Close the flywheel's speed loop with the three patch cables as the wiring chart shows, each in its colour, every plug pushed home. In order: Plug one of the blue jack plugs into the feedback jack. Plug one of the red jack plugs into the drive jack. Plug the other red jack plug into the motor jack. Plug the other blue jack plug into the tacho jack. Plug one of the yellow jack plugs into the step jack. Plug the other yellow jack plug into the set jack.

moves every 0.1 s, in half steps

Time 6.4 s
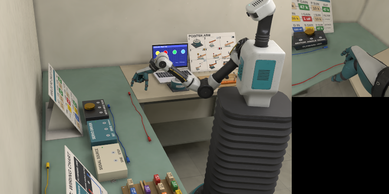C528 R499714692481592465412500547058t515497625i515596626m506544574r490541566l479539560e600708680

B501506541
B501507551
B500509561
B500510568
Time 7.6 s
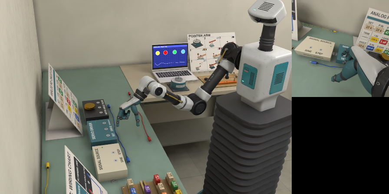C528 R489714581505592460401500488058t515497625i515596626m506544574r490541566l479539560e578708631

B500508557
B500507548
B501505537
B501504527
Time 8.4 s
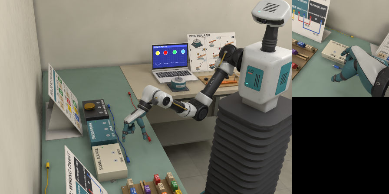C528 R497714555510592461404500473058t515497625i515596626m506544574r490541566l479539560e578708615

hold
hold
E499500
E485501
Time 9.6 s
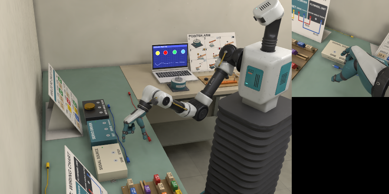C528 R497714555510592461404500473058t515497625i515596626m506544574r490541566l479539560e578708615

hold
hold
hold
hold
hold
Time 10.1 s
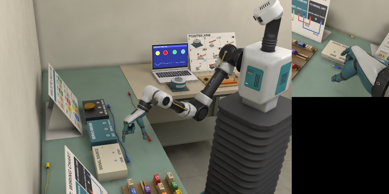C528 R497714555510592461404500473058t515497625i515596626m506544574r490541566l479539560e578708615

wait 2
R503518505
R504540507
R506558509
R505556505
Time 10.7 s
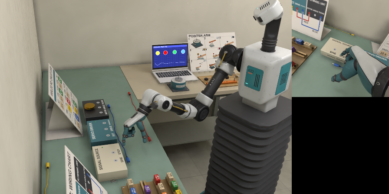C528 R497721556511592461404500473058t515497625i515596626m506544574r490541566l479539560e580710618

R505548503
R502534501
R502520500498500500500
R502512500
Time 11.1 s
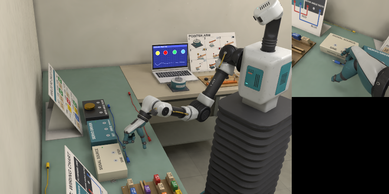C528 R497729557511591461404500473058t515497625i515596626m506544574r490541566l479539560e582712620

hold
R502498500
hold
hold
R506504499502500500500
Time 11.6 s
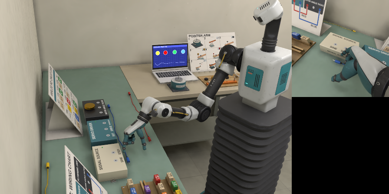C528 R497730557511591461404500473058t515497625i515596626m506544574r490541566l479539560e582712620

R508512500
R508522500
R506526499
R504530499
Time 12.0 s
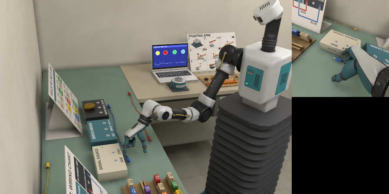C528 R498735556511592461404500473058t515497625i515596626m506544574r490541566l479539560e584713620

R502532500
R502528501
R504520501
R509508502
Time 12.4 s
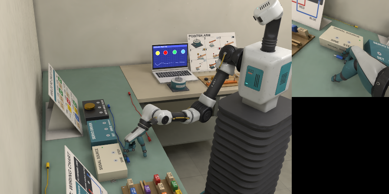C528 R498741557511592461404500473058t515497625i515596626m506544574r490541566l479539560e585713621

R515502502
R522498505
R526496506
R529496507
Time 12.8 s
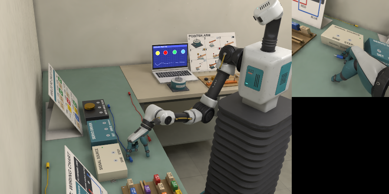C528 R502741558511592461404500473058t515497625i515596626m506544574r490541566l479539560e588715622

R529496507
R531498507
R529496507
R526496506
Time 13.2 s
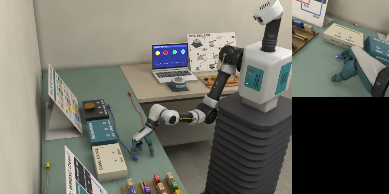C528 R507741559511592461404500473058t515497625i515596626m506544574r490541566l479539560e593717623

R520496505
hold
hold
hold
R502496500
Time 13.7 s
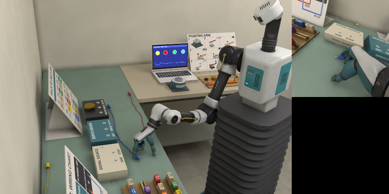C528 R509741560511592461404500473058t515497625i515596626m506544574r490541566l479539560e595718624

hold
R502494500t500507499i500491496
R502490500t500510494i500489492
R502484500t500510491i500487485
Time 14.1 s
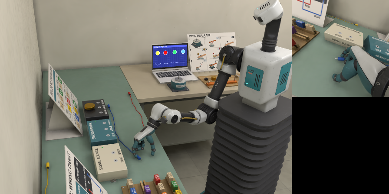C528 R509740560511592461404500473043t515506622i515585619m506544574r490541566l479539560e595718624

R502478500498500500500t501512484i501489486
R500478498t501511487i501490491
R495482497496500499500t500512492i501490497
R490488494496500499500t501510497i501494499
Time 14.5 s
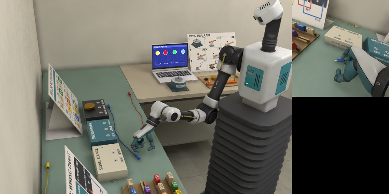C528 R508737559511591460404500473022t516520607i517571608m506544574r490541566l479539560e593717624

R488496495495500497500t501504499i501495500
R486502493493502498500t500501499i500497500
R486506493493502498500
R486506493494500500500t500503500i500499500
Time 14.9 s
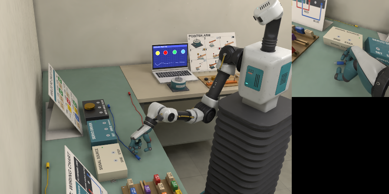C528 R505738558512589456403501474017t517523606i517567608m506544574r490541566l479539560e590717624

R486504493494500500500
R486504495494500500500t500502500i500496499l500500499
R488504495496500499500t500502500i500499500l501500500
R492502494496500499500t500502499i500497499l500500499
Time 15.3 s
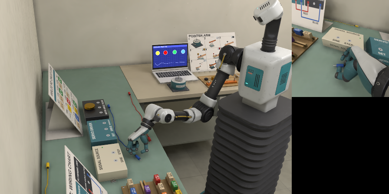C528 R502740557513587453404500473013t517527606i517565607m506544574r490540566l479539559e588716625

R495500495t501501500i500501500l500500501
R497500497
hold
Rt500499500
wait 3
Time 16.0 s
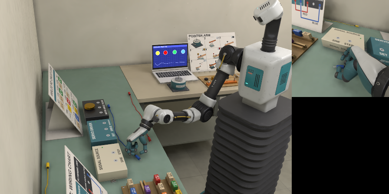C528 R501740556513587452404500474013t518527606i518566607m506544574r490540566l479539560e587715625

R500498502500492500500
R501498504498484500500
R500498506498476500500
R501498506500470500500
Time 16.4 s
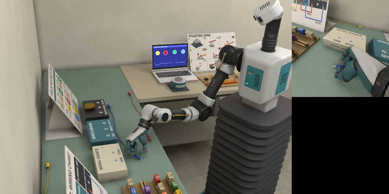C528 R501740557518586453406500465013t518527606i518566607m506544574r490540566l479539560e584714627

R500498506500468500500
R499498504500468500500
R501500504500472500500
R501500504500478500500
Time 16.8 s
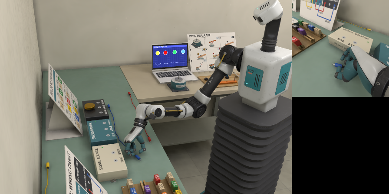C528 R501741558527586458416500446013t518527606i518566607m506544574r490540566l479539560e578712630

R502504501500488500500
R502510501
R504516501
R504518499
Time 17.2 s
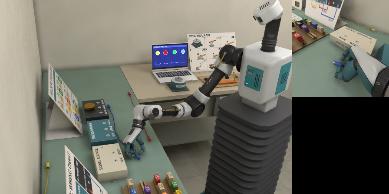C528 R501743558530586459419500442013t518527606i518566607m506544574r490540566l479539560e576711631

R502514500
R502510500
hold
hold
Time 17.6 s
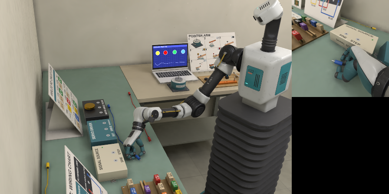C528 R501746558530586459419500442013t518527606i518566607m506544574r490540566l479539560e577711630

hold
Rt500505500i501496500
hold
Ri500496500
R502498500t500502500i500496500
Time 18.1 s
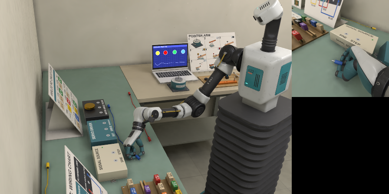C528 R501746558530586459419500442006t518532606i518562607m506544574r490540566l479539560e577711630

Ri500496500
Rt499502500i500496500
Rt499503500i500496500
Rt500500499i500499500l500500499
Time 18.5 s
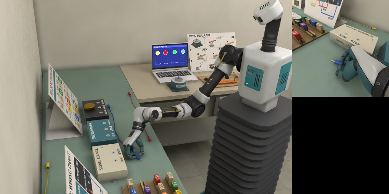C528 R501746558530586459419500442003t518533606i518559608m506543574r490540566l479539560e577711630

Rt500503498i501496498m500500498r500500498l500500498
Rt501507496i502493496m500500497r500500497l501500497
Rt501508497i502492496m500500497
Rt500506498i500494498m500500497r500500497l501500497
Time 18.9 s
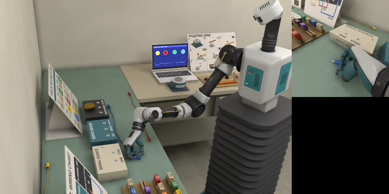C528 R501746558530586459419500442002t518534605i520557607m506544571r490540563l479539557e577711630

Rt500503499i500497499m500500497r500500497
Rm500500497l500500498
Rt501504499i501496498m500500497r500500497l500500498
R502492500t500503499m500500497l500500498
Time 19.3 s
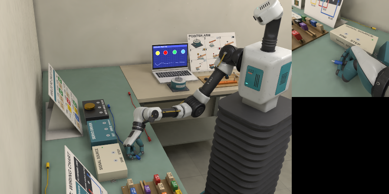C528 R501746558530586459419500442002t518534606i519558608m506544567r491540559l479539554e577711630

R502466500m500500497r499501498l500501498
R501436504503500503500r499501498l500501498
R488418526516500513500m500501498
R475422549532502521500t501504498r500501499l500501499
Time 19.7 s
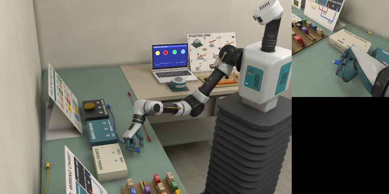C528 R499735562525590465419500442002t518534606i519558608m506544564r490541557l479540552e576710631

R467436564542504529500t501505497i501494497
R463452567545504530500t501506497r500501499l500501499
R462464569547504532500t501507497i501493496r500501499
R461470567547504530500t501508497i501492496r500501499
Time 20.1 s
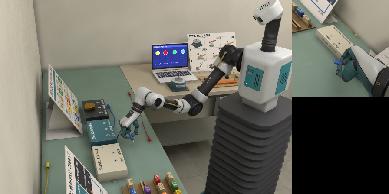C528 R491727576505600493417500445002t518534606i519557607m506545563r490542556l478542551e573708629

R464472569549506531500t501508496
R464474569549506531500t501509496i502491496m500500499
R464476569549504531500
R462476569547504532500
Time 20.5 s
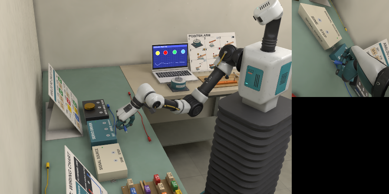C528 R482722591485596525415500448002t518534606i519557608m506545563r490543556l478542551e573708627

R462478569547504532500
R462478569549504533500
R460480570549504531500
R460480570547504532500
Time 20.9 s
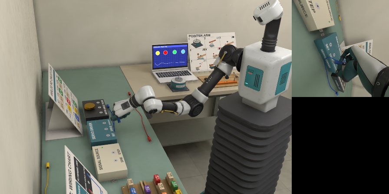C528 R473718606468578553413498450002t518534606i520557608m506545562r490543556l478542551e573708627

R453484569547506532500
R448488565545504532500
R439500546537504526500
R435512527527502518500
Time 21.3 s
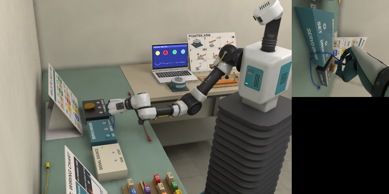C528 R461716618458553573412496452002t518534606i520557608m506545562r490543556l478542551e572708630

R444520506
R460520496
R482516494500500502500
R495512497t500509496
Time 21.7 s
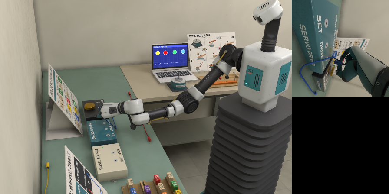C528 R454721618457549576412496453002t518534606i520557608m506545562r490543556l478542551e567703627

Rt500506497i500494497r500501500
R504502499t500505498i500495498
Rm500500501
hold
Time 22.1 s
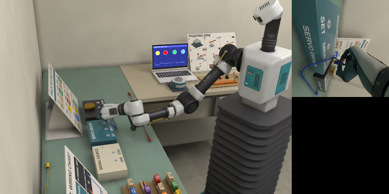C528 R454722618457549575412496452002t518534606i519557608m506545563r490543556l478542551e567703627

hold
hold
hold
hold
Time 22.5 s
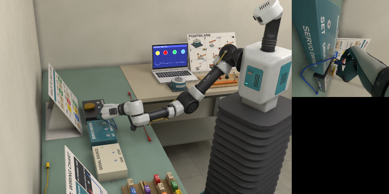C528 R454722618457549575412496452002t518534606i519557608m506545563r490543556l478542551e567703627

hold
R502498500
R504500499499500502500
R503504497
R503504497
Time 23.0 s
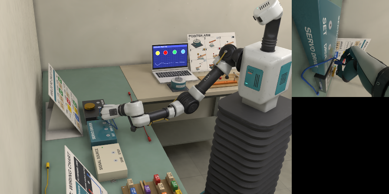C528 R454723617456550575412495452002t518534606i519557608m506545563r490543556l478542551e567704627

R501504498
R502504500498500500500
R504506501
R504508501
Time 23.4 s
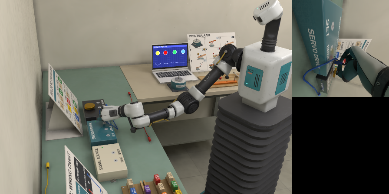C528 R454725617456550575412494452002t518534606i519557608m506545563r490543556l478542551e567704627

hold
hold
hold
R502502500t501506498i501494497r500499501l501500501
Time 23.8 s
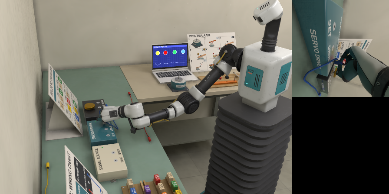C528 R454725617456550575412494452002t517534606i519557608m506545563r490543556l478542551e567704627

R502504501t501509496i501491495
R502508501t502514493i502487492
R504510501t502516492i503486491r499501499
R504512501502500500500t503517490i503484489l500500499
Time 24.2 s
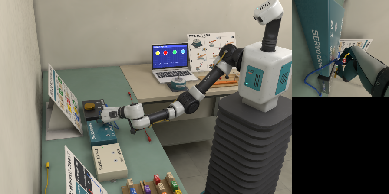C528 R454727617456550575412494452001t516535606i520557608m506545563r490543557l479542552e567704627

R507510502t503519489i501482488
R507510502t505521487i504480486m500500499
R507512502
R507516502
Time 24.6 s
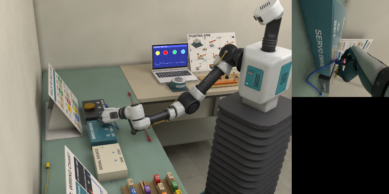C528 R454727617456549575412494452001t516535606i518557608m506545563r490543556l478542551e568704627

R507518502
R505522503
R505524503
hold
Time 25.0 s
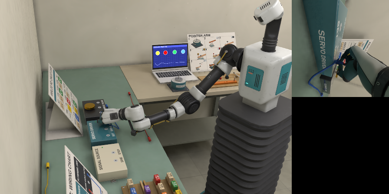C528 R454729617456549575412493452000t516536606i518558608m506545562r490543556l478542551e568704627

hold
R505506503
R505498503
R505494503
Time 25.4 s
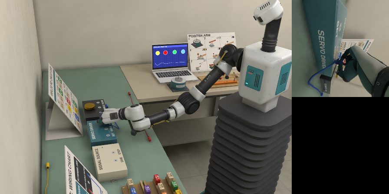C528 R454729617456550575412494452000t516536606i518557608m506545562r490543556l478542551e568704627

R505490503
hold
hold
hold
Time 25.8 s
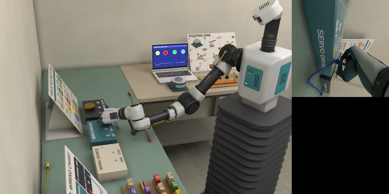C528 R454728618456550575412495452000t517536606i518558608m506545562r490543556l478542551e568705627

Rt503518489i504482488m500500501l500500501
R504494501t502508496i502492494m500499505r500500503l501499503
R504496501t501497500i500505498m500498508r501496506l501498507
R502498500t500492500i499509499m500499508r501496507l500499504
Rt500491501i499509500m500500506r500499506l500499502
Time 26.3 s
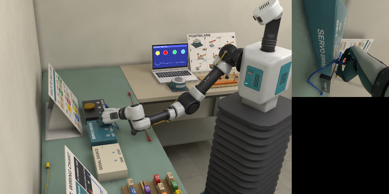C528 R455728618456550575412494453005t518533606i518562607m506543570r490540562l479540556e568705627

Rt500493501i499506501m500501504l500500502
Rt500498500i500502500r500500502
Ri500499500r500500501
Ri500499500l500500501
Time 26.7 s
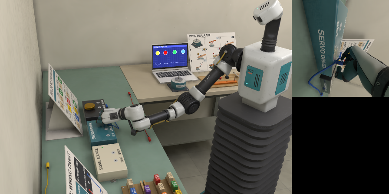C528 R454729618456550575412494452013t518527606i518567608m506544574r490540566l478540558e568704627

R508484492
R518464475
R538452462489500497500
R558456459473502490500
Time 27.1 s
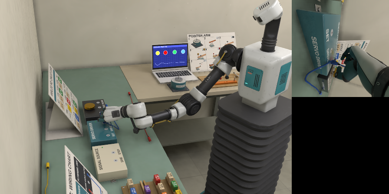C528 R459723612457554572412493453013t518527606i518567608m506544574r490540566l478540559e570705625

R574470465459504483500l501499501
R574486475454506481500
R570496483451506479500
R566502485451506477500
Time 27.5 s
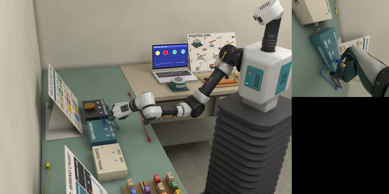C528 R473722607467578553410490458013t518527606i518567608m506544574r490540566l479539560e575710628

R567504487451506477500
R565508490451506477500
R564508492451506479500
R565508494451508479500
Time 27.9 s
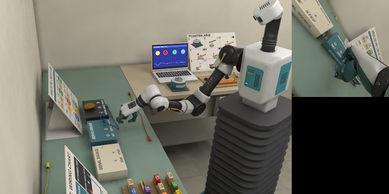C528 R486724603481595524407491464013t518527606i518567608m506544574r490540566l479539560e579713637

R565510494451506479500
R564510492451506479500
R564512492449506478500
R564514492449506478500
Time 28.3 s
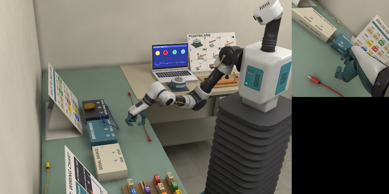C528 R499727601495600492405493471013t518527606i518567608m506544574r490540566l479539560e583714653

R564516492450506480500
R566518492451506479500
R562524491453506479500
R553528491458504482500
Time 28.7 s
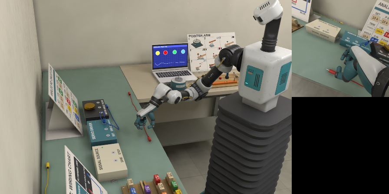C528 R512731598507592462403498476013t518527606i518567608m506544574r490540566l479539560e588709674

R540534494468504487500
R524536496482502492500
R508532498
R501522498
